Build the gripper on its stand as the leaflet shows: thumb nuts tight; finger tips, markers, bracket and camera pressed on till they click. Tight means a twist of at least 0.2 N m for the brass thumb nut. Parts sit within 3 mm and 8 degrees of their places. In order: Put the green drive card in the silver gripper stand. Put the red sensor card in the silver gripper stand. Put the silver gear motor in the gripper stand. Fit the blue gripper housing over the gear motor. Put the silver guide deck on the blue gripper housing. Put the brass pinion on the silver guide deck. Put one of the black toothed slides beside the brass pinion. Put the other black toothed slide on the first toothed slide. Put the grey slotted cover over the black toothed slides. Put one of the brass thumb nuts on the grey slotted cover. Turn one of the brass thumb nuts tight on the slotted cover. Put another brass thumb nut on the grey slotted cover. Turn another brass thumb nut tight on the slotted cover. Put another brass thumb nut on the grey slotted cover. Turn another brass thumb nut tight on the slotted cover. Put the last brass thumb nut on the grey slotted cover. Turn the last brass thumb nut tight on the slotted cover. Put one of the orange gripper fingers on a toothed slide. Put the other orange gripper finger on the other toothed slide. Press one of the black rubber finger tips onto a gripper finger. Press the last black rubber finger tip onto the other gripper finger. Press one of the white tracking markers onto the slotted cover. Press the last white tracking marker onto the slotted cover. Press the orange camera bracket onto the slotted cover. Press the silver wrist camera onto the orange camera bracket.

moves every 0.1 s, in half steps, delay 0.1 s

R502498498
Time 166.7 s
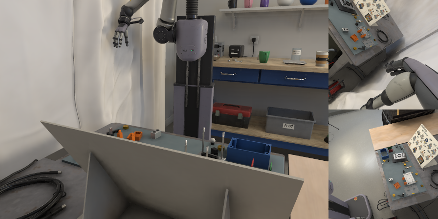C518 R445516574500600500471500404081t513490603i518589604m503590605r489590602e511436583

B501503499
B503511497
B506522493
R509498496 B510533489
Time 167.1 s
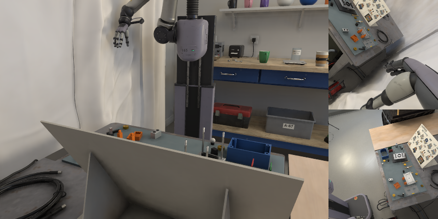C518 R447516573501600500470500404081t513490603i518589604m503590605r489590602e513436582

B513542487
B515549485
B517555483
B519560481
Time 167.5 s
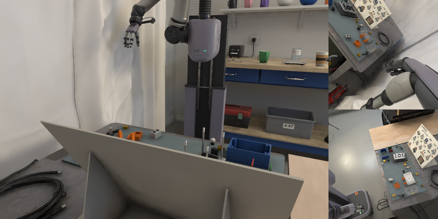C518 R463516566500600500466500406081t513490603i518589604m503590605r489590602e528436573

B520562480
B519562480
B518560481
B517556482
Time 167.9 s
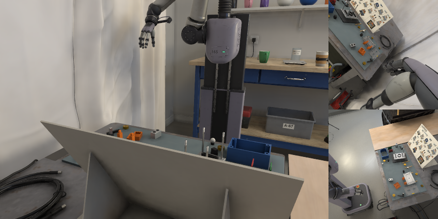C518 R484516554500600500461500408081t513490603i518589604m503590605r489590602e548436557

B516550484
B513543487
B510534489
B507524492
